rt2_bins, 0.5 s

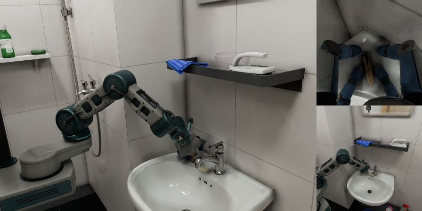R 679 -129 31, 58 41 -71, 1 -87 -50, 44, tips 0 -32 157, 32 0 157, 0 31 157, -31 0 157. Camera -2 -1077 593, 46 84 -27, 87 -49 -6

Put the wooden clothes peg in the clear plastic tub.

0 127 127 126 128 128 128 220 128 138 128 119 128 128 128 119 128 139 128 127
